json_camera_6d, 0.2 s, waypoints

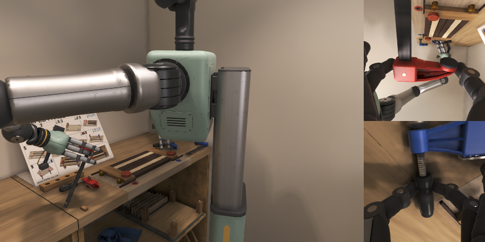R -127 141 1615, -1 97 24, 34 23 -91, 17, tips 0 -18 144, 23 80 144, 0 17 145, -23 88 141. L -365 108 941, 51 35 79, -80 -15 58, 79, tips 0 51 145, 23 -78 145, 0 -46 147, -23 -83 143. Base. Camera 1413, 1 -97 -24
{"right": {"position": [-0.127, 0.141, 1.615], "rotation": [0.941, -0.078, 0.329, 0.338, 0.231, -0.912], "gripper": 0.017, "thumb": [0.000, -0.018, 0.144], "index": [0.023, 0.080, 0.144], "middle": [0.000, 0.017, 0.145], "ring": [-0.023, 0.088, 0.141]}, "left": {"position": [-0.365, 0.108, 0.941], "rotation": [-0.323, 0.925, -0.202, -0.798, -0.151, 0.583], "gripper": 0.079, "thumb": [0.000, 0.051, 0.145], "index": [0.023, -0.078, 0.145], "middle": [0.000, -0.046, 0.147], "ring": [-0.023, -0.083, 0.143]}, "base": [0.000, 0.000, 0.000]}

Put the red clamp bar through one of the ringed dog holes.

{"right": {"position": [-0.127, 0.142, 1.616], "rotation": [0.941, -0.078, 0.329, 0.338, 0.231, -0.912], "gripper": 0.005, "thumb": [0.000, -0.019, 0.144], "index": [0.023, 0.080, 0.145], "middle": [0.000, 0.017, 0.145], "ring": [-0.023, 0.089, 0.141]}, "left": {"position": [-0.349, 0.096, 0.966], "rotation": [-0.254, 0.955, -0.151, -0.802, -0.121, 0.585], "gripper": 0.065, "thumb": [0.000, 0.020, 0.141], "index": [0.023, -0.078, 0.145], "middle": [0.000, -0.002, 0.136], "ring": [-0.023, -0.082, 0.144]}, "base": [0.000, 0.000, 0.000]}
